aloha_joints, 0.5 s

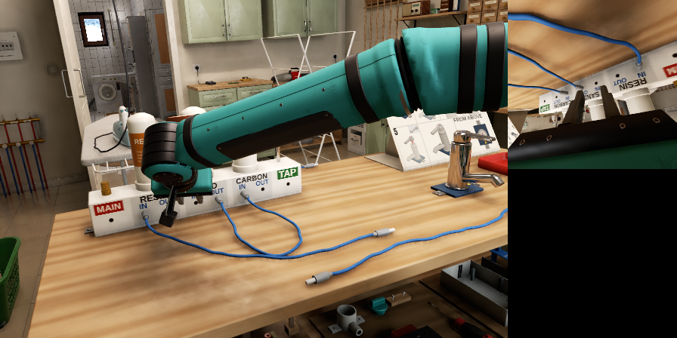R joints -60 13 94 -52 58 88, 585 618 95, 75 -4 -66, 6 100 1, 30. Base. Camera -196 543 398, 95 -8 -30, -10 -99 -6
[-1.054, 0.232, 1.647, -0.914, 1.017, 1.531, 0.27, 0.000, 0.000, 0.000]

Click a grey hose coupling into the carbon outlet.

[-1.011, 0.157, 1.723, -0.803, 1.399, 1.844, 0.27, 0.000, 0.000, 0.000]
